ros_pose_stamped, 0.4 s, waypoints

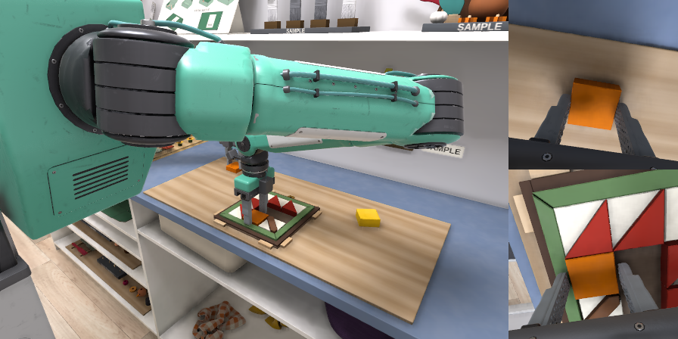R 420 -130 38, 0 0 -100, 100 0 0, 56. L 658 147 33, 0 0 -100, -4 -100 0, 50. Base. Camera -138 -569 484, 72 57 -41, 61 -79 -2
right_pose: {position: {x: 0.4196, y: -0.1303, z: 0.0384}, orientation: {x: -0.706, y: -0.708, z: 0.000, w: 0.002}}
right_gripper: {position: 0.0560}
left_pose: {position: {x: 0.6579, y: 0.1467, z: 0.0325}, orientation: {x: 1.000, y: -0.020, z: -0.001, w: 0.001}}
left_gripper: {position: 0.0500}
base: {forward: 0.0000, left: 0.0000, turn_left: 0.000}

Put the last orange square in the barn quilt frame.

right_pose: {position: {x: 0.4196, y: -0.1303, z: 0.0584}, orientation: {x: -0.707, y: -0.707, z: 0.000, w: 0.001}}
left_pose: {position: {x: 0.6570, y: 0.1397, z: 0.0575}, orientation: {x: 1.000, y: -0.017, z: 0.000, w: 0.001}}
left_gripper: {position: 0.0404}
base: {forward: -0.0001, left: 0.0002, turn_left: 0.000}
